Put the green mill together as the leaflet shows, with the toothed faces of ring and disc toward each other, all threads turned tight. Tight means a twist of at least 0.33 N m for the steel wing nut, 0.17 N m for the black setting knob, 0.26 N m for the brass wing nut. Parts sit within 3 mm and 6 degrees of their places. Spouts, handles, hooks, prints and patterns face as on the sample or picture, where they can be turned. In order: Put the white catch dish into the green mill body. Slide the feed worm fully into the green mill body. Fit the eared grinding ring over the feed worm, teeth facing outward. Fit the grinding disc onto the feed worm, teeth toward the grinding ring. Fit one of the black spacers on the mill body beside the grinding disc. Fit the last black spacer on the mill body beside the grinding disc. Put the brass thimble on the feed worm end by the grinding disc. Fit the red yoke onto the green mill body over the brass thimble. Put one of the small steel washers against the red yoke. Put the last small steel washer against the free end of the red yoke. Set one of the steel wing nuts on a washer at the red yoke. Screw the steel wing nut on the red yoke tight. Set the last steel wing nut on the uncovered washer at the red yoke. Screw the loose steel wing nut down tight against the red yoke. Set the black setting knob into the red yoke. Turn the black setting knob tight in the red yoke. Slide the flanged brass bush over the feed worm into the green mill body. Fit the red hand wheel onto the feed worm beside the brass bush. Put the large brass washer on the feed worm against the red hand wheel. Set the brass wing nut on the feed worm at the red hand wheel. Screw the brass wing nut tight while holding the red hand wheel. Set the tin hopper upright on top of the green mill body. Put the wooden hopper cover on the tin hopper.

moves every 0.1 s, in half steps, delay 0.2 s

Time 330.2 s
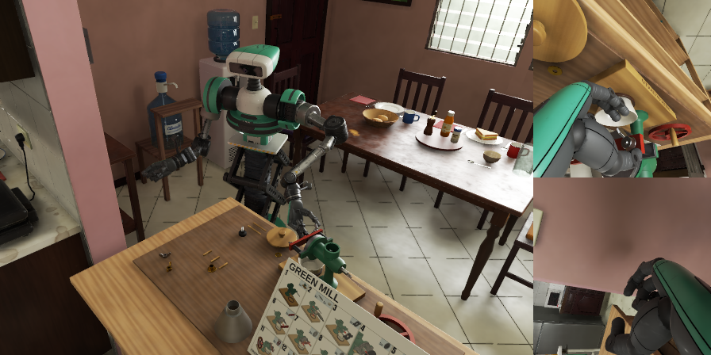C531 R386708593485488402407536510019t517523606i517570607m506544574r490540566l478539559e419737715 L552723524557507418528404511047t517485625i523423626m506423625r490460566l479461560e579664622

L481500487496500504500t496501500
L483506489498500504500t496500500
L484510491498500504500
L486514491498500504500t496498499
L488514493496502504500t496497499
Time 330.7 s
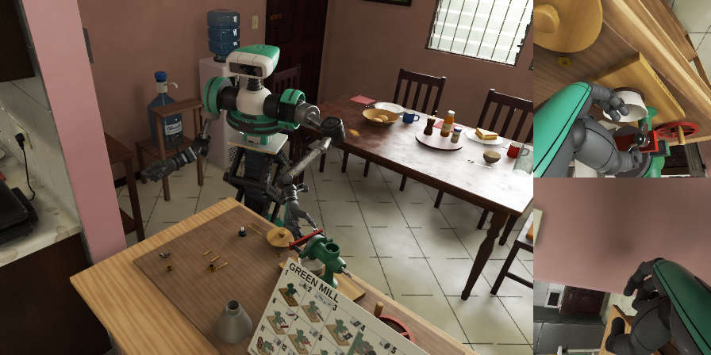C531 R386708593485488402407536510019t517523606i517570607m506544574r490540566l478539559e419737715 L548723521557507418531406514049t516487625i523423626m506423625r490460566l479461560e576665619

L492516494496502504500e492502494
L496520498498500504500t497495500
L498520500498500504500
L502520502496500504500t499494500
L506520504496500504500t501493500
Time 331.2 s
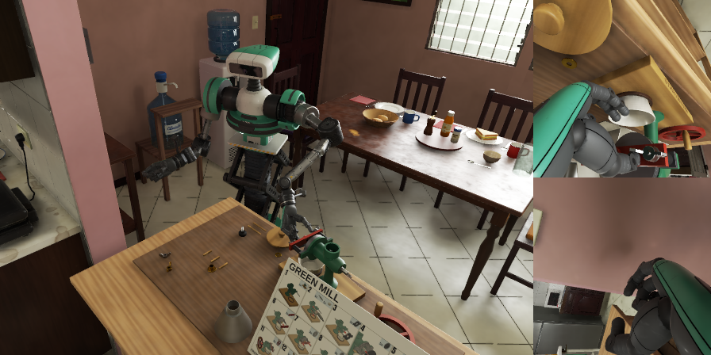C531 R386708593485488402407537510019t517523606i517570607m506544574r490540566l478539559e419737715 L546728520557507418535408517049t512487624i523423626m506423625r490460566l479461560e574666618

L510518506498500504500
L512514507498500504500t503493499
L514510509496500504500
L517506511496500504500t504495499
L519504513498500504500t505497500
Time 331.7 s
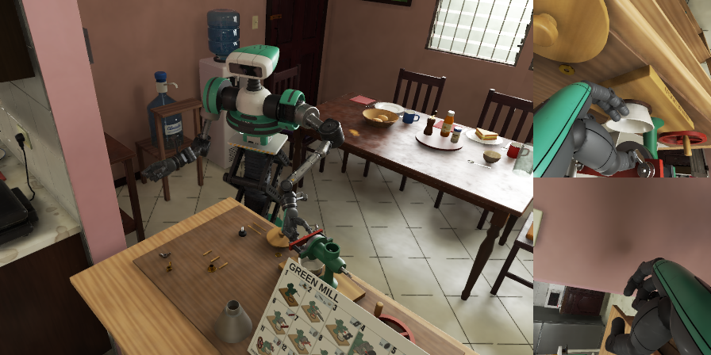C531 R386708593485488402407537510019t517523606i517570607m506544574r490540566l478539559e419737715 L548731521556506417539410519043t511481624i523423626m506423625r490460566l479461560e576668620

L519498513496500504500t505499500
L519492511496498506500t505501501
L518488509496498506500t505503501
L516486507t504504501
L512488503498500502500t504505501
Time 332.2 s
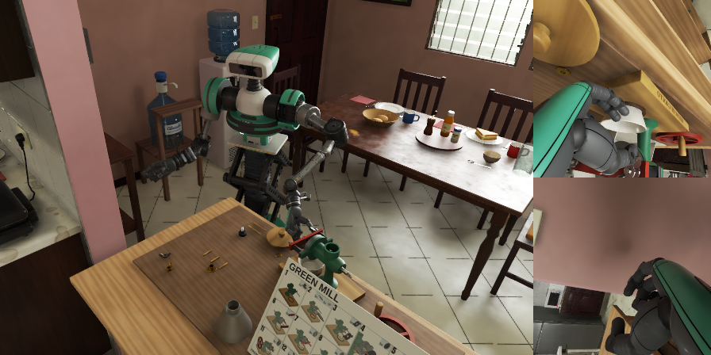C531 R386708593485488402407537510019t517523606i517570607m506544574r490540566l478539559e419737715 L551731524556507418542412521040t515478624i523423626m506423625r490460566l479461560e582668623

Lt502506501
L502496500t501506501
Lt499506500
Lt498505500
Lt497505500
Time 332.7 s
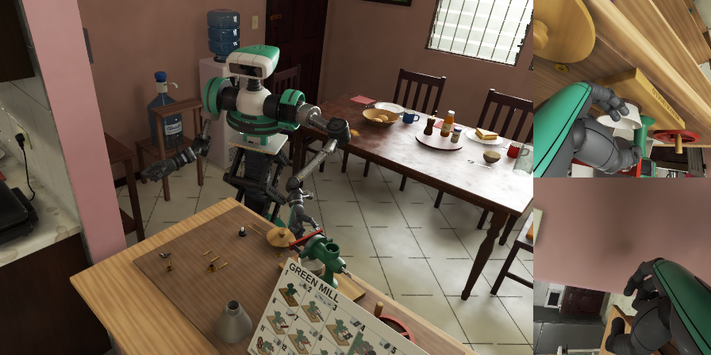C531 R386708593485488402407536510019t517523606i517570607m506544574r490540566l478539559e419737715 L552730524556507418543412522045t519483625i523423626m506423625r490460566l479461560e583668624

hold
Lt497503500
L500494500t497502499
L502486502498500502500t496502499
L502480502496500504500t496501499
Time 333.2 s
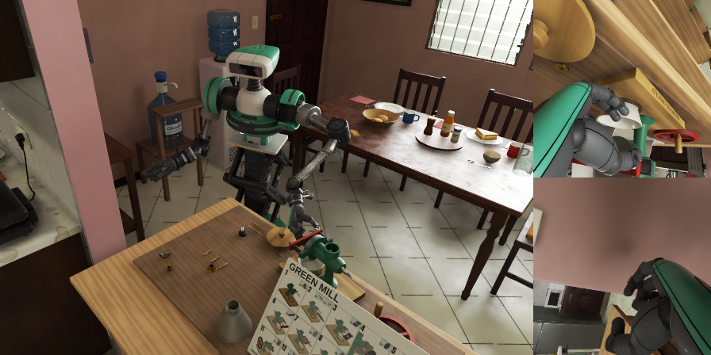C531 R386708593485488402407536510019t517523606i517570607m506544574r490540566l478539559e419737715 L553729524556507418543412522047t517485625i523423626m506423625r490460566l479461560e584668624

L502478502496500504500
L498478500496500504500t498502500
L494478496498500504500
L490480492498500504500
L488482491496500504500t498501501
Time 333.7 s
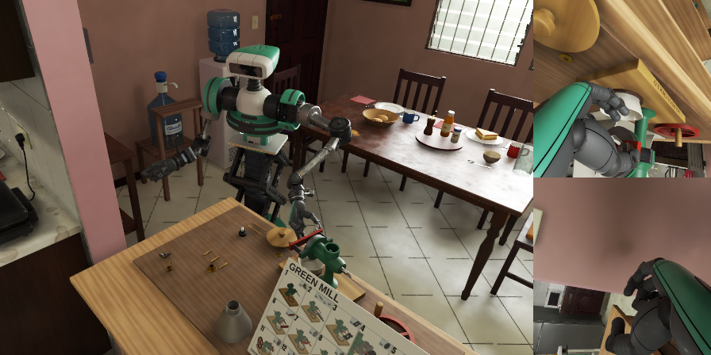C531 R386708593485488402407536510019t517523606i517570607m506544574r490540566l478539559e419737715 L552724524556507417546415525046t515484624i523423626m506423625r490460566l479461560e586667626

L486486491496500504500
L483490489496500504500
L483494489t498501500
L481498489498500504500
L481502487496500504500
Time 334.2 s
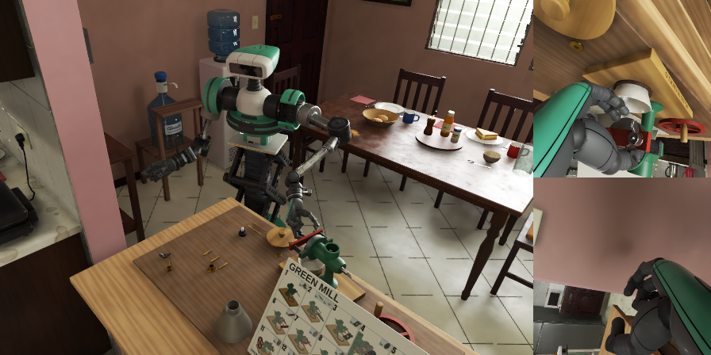C531 R386708593485488402407536510019t517523606i517570607m506544574r490540566l478539559e419737715 L549721521556506417549417527047t515485625i523423626m506423625r490460566l479461560e584666624

L481506487496502504500e483498489
L484510491498502504500
L488512493498500504500t498497499
L490518494496500504500
L492520494496500504500t498495499
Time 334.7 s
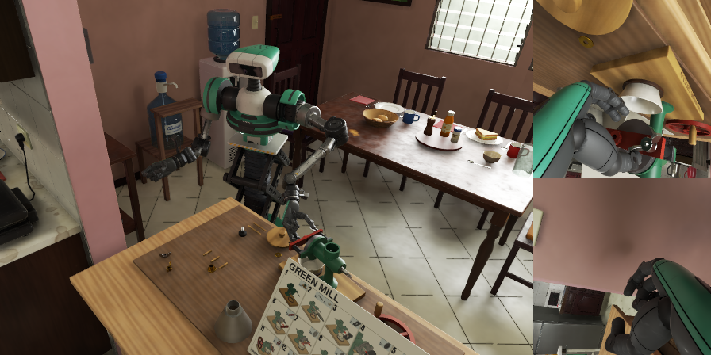C531 R386708593485488402407536510019t517523606i517570607m506544574r490540566l478539559e419737715 L545723519556506417553420530049t515488625i523423626m506423625r490460566l479461560e580667622

L496520498498500504500t499494500
L500520500498500504500t500493500
L504520504496500504500t501493500
L508518506496500504500t502493500
L510516508498500504500
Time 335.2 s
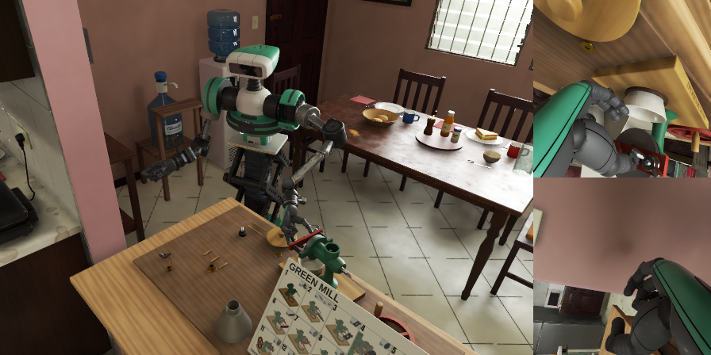C531 R386708593485488402407537510019t517523606i517570607m506544574r490540566l478539559e419737715 L544728518555506417556423532047t512485624i523423626m506423625r490460566l479461560e579669621

L514514509498500504500t504494500
L516510509496500504500
L519504511496500504500t505497500
L521500511496500504500
L521496511496500504500t505502500
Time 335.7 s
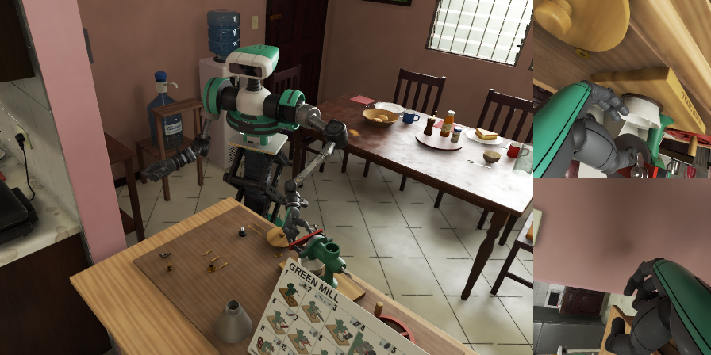C531 R386708593485488402407537510019t517523606i517570607m506544574r490540566l478539559e419737715 L547730521555505416558426533040t513478624i523423626m506423625r490460566l479461560e582670624

L519492511496500506500t505503500
L518486509t504505500
L516482507496498504500t503506500
L512480505496498504500t501507500
L508478504496500504500t500507501
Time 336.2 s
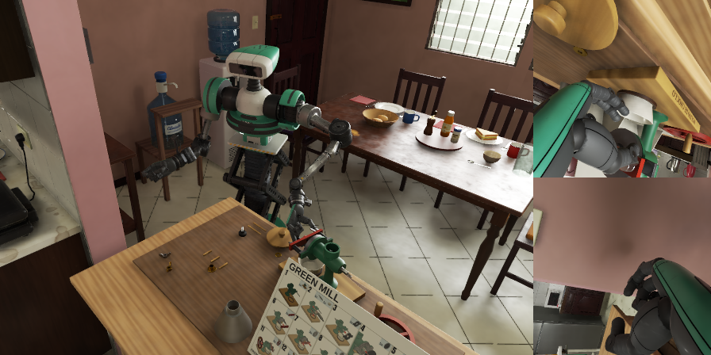C531 R386708593485488402407536510019t517523606i517570607m506544574r490540566l478539559e419737715 L551728523555505417561429536042t518480624i523423626m506423625r490460566l479461560e587670627

L502476500496500504500t498506501
L498474498496500504500
L496476496496500504500t496503500
L492480494498500504500
L490482492498500504500t496501500
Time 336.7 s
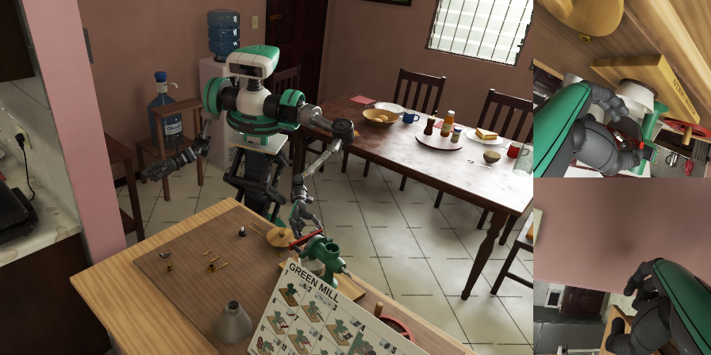C531 R386708593485488402407536510019t517523606i517570607m506544574r490540566l478539559e419737715 L551723523555505416564433538047t518485625i523423626m506423625r490460566l479461560e590669629

L486484491496500504500t496501500
L483488489496500504500t495501500
L483494489496500504500
L481496489t495500499
L481500489498500504500t496498499
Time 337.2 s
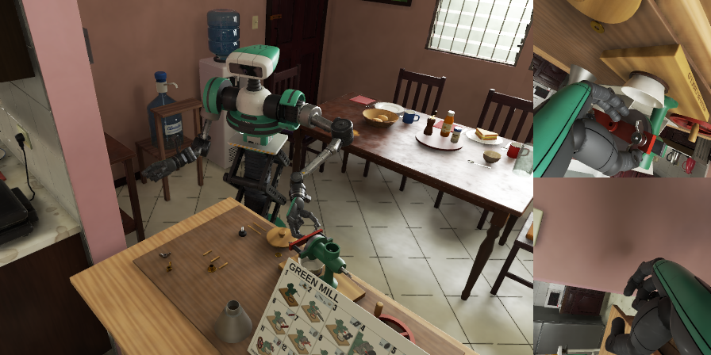C531 R386708593485488402407536510019t517523606i517570607m506544574r490540566l478539559e419737715 L548720520555505416566437540049t516487625i523423626m506423625r490460566l479461560e588669628

L481504489498502504500t496497499e483498487
L488508493498502504500t497496500
L492504496
L498502500500500500500t499495500
Lt500495500
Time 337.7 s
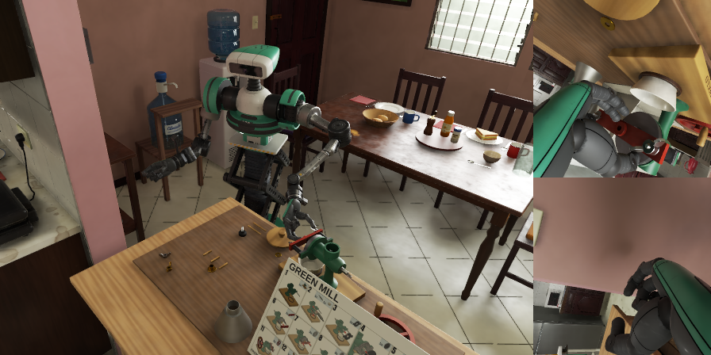C531 R386708593485488402407536510019t517523606i517570607m506544574r490540566l478539559e419737715 L544721518554505416568439540049t512487624i523423626m506423625r490460566l479461560e585669625

Lt501494500
hold
Lt501495499
hold
L498502500t501496499
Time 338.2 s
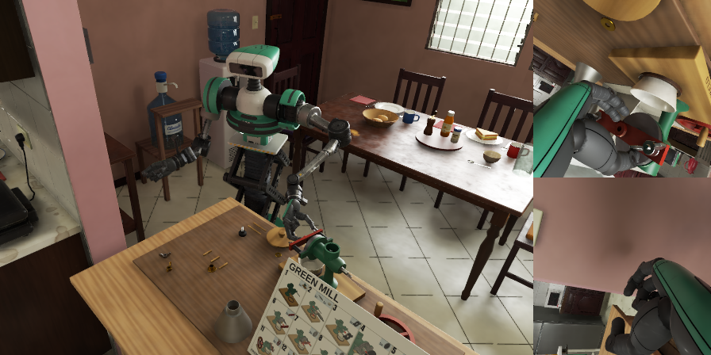C531 R386708593485488402407536510019t517523606i517570607m506544574r490540566l478539559e419737715 L545721518554505416568439540046t514484624i523423626m506423625r490460566l479461560e585669625

L496506496498500502500
L492512494t501496500
L490516494496500504500t502496500
L492518496496500504500
L498520498496500504500
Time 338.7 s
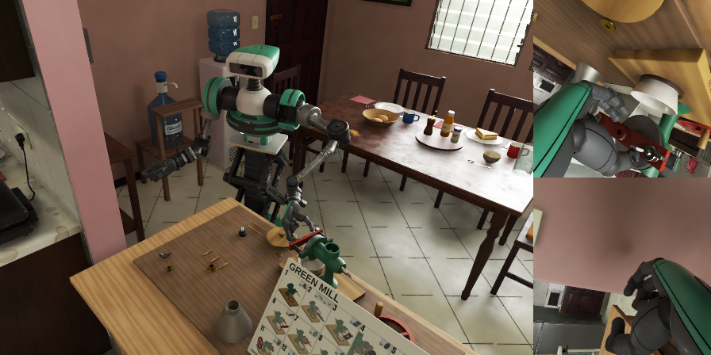C531 R386708593485488402407536510019t517523606i517570607m506544574r490540566l478539559e419737715 L543723517554504416570441542046t514484624i523423626m506423625r490460566l479461560e584670624

L502518500496500504500t502496500
L506518504498500504500
L508516506498500504500
L512516507496500504500
L516514509496500506500t503498500
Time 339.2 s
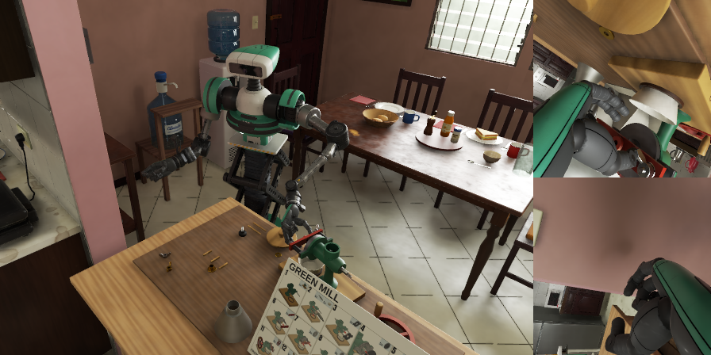C531 R386708593485488402407537510019t517523606i517570607m506544574r490540566l478539559e419737715 L543727518554504416571444543044t513482624i523423626m506423625r490460566l479461560e583673624

L519508511t504499500
L521504511496498504500t504501500
L521500511496498504500t504503501
L521494511496500504500t504504501
L518488509496500506500t503505501
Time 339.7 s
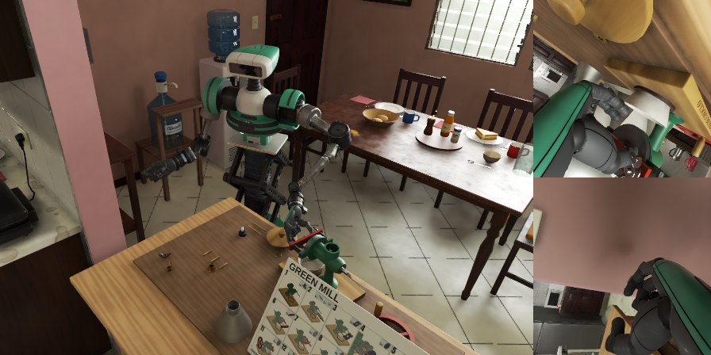C531 R386708593485488402407537510019t517523606i517570607m506544574r490540566l478539559e419737715 L547729521554504416573449545041t516479624i523423626m506423625r490460566l479461560e587674627

L516484509496500506500t502506500
L514480507496500504500t500506500
L510478506496500504500t499506500
L506476502496500504500t497505500
L502476500496500504500
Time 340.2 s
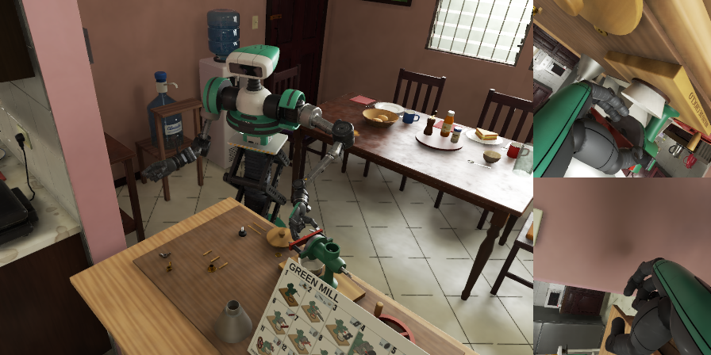C531 R386708593485488402407536510019t517523606i517570607m506544574r490540566l478539559e419737715 L551725522554504416575453546045t519483624i523423626m506423625r490460566l479461560e591673631

L498476498496500504500t496503500
L494478496t496502500
L492480494498500504500
L488482493496500504500t495501500
L486486491496500504500
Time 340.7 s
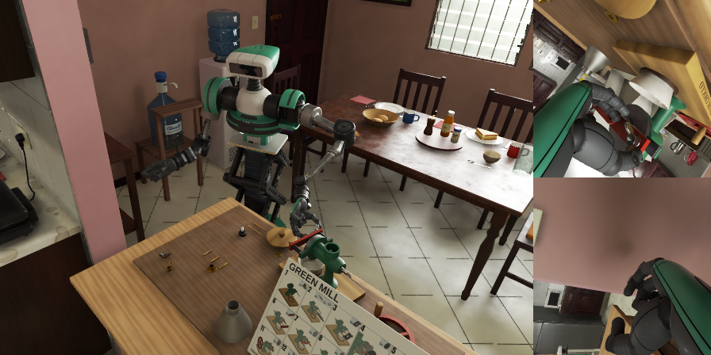C531 R386708593485488402407536510019t517523606i517570607m506544574r490540566l478539559e419737715 L550720521554504416577458547048t517486625i523423626m506423625r490460566l479461560e592672632

L483490489496500504500t495500500
L481494489t496499500
L481496489498500502500t496498500
L483502489496500504500t497497499e483498485
L483506489496500504500t498495499
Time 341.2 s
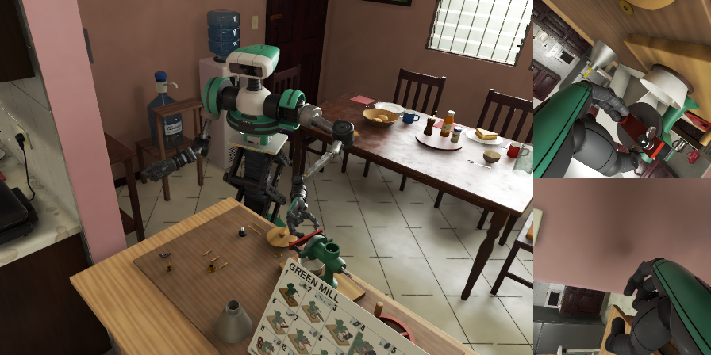C531 R386708593485488402407536510019t517523606i517570607m506544574r490540566l478539559e419737715 L546718518554503416578462549050t513488625i523423626m506423625r490460566l479461560e589673629

L486510491496500504500
L486514493498502504500t500494500
L490516494498502504500
L492518496498500504500t502494500
L498520498496500504500
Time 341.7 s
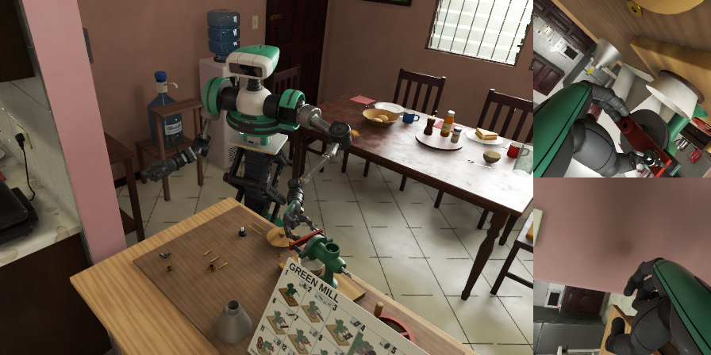C531 R386708593485488402407536510019t517523606i517570607m506544574r490540566l478539559e419737715 L543721516553503415580466549048t512486624i523423626m506423625r490460566l479461560e586673626

L500520500496500504500t503494499
L504520504496500504500t504494499
L508516506496500504500
L512516507498500504500t505497500
L516512509498500504500t505499501
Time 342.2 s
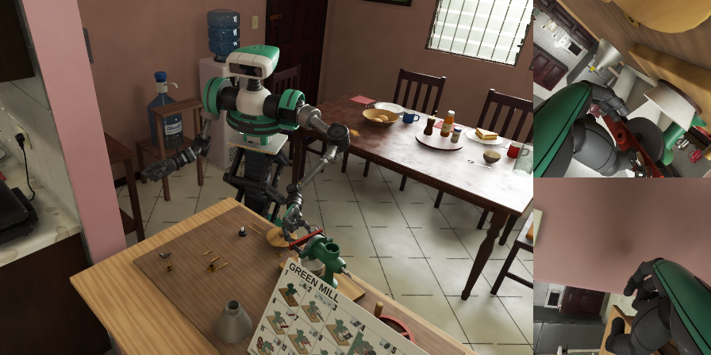C531 R386708593485488402407537510019t517523606i517570607m506544574r490540566l478539559e419737715 L543725517553502415581470550042t512480623i523423626m506423625r490460566l479461560e585676626

L516508509498500504500t505501501
L514504507496500504500t504503501
L510502504t504505501
Lt503506501
Lt502506501
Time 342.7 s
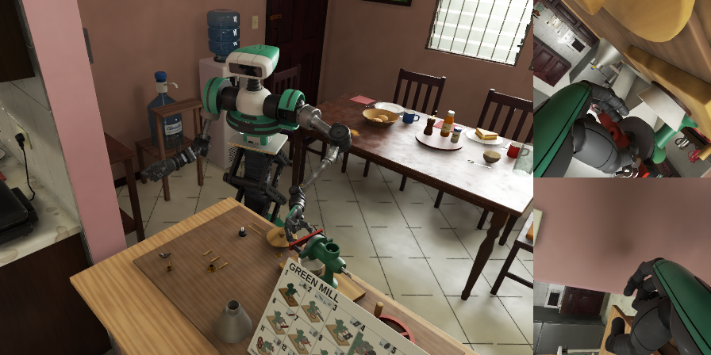C531 R386708593485488402407537510019t517523606i517570607m506544574r490540566l478539559e419737715 L545727519553502415582474550041t516479624i523423626m506423625r490460566l479461560e587677628

Lt501506500
hold
Lt500505500
Lt500505500
hold
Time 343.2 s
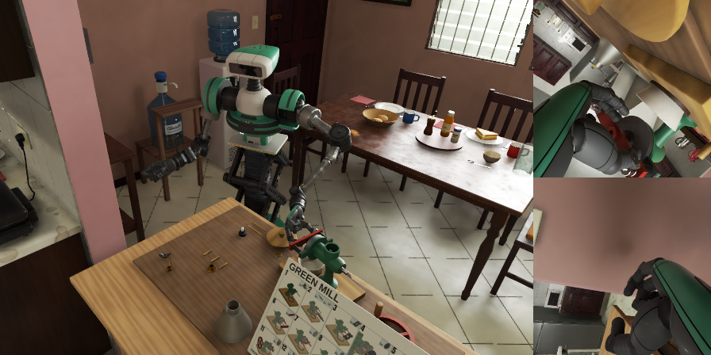C531 R386708593485488402407537510019t517523606i517570607m506544574r490540566l478539559e419737715 L546727519553502415582474551045t517483624i523423626m506423625r490460566l479461560e587677628

L506498504t499504500
L512498507
L516496509
L514494509
L508494508
